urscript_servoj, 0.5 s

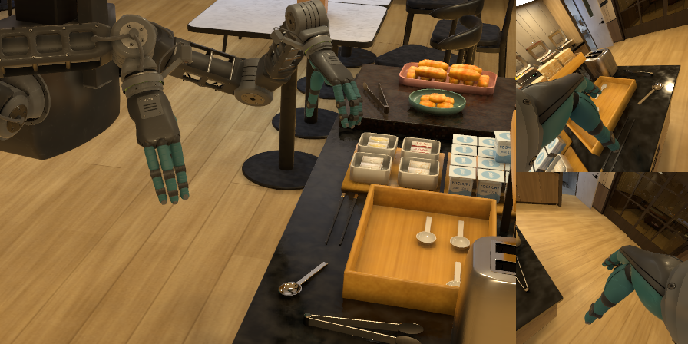R joints -15 121 34 114 87 -84 96, 505 -373 323, 13 11 -99, 61 -79 -1, 96, tips 15 -12 123, 21 106 124, 4 106 125, -13 107 122. L joints 59 35 -30 106 61 -89 20, 580 147 253, 5 -17 -98, -88 46 -13, 96, tips 15 12 123, 21 -106 124, 4 -106 125, -13 -107 122. Torso joints 482. Base. Camera 1101 -1408 903, -36 83 -43, 91 41 2
servoj([-0.2552, 2.1172, 0.5942, 1.9963, 1.5242, -1.4599, 1.6712]) # right
rq_move(0) # right
set_thumb([0.015, -0.012, 0.123]) # right
set_index([0.021, 0.106, 0.124]) # right
set_middle([0.004, 0.106, 0.125]) # right
set_ring([-0.013, 0.107, 0.122]) # right
servoj([1.0235, 0.6087, -0.5204, 1.8438, 1.0629, -1.5578, 0.3453]) # left
rq_move(0) # left
set_thumb([0.015, 0.012, 0.123]) # left
set_index([0.021, -0.106, 0.124]) # left
set_middle([0.004, -0.106, 0.125]) # left
set_ring([-0.013, -0.107, 0.122]) # left
set_torso([0.482])
set_base([0.000, 0.000, 0.0000])

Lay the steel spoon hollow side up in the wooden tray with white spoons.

servoj([-0.2582, 2.1219, 0.5958, 1.9913, 1.5259, -1.4590, 1.6697]) # right
servoj([1.0260, 0.6076, -0.5205, 1.8402, 1.0622, -1.5567, 0.3433]) # left
set_base([0.029, 0.005, -0.0524])
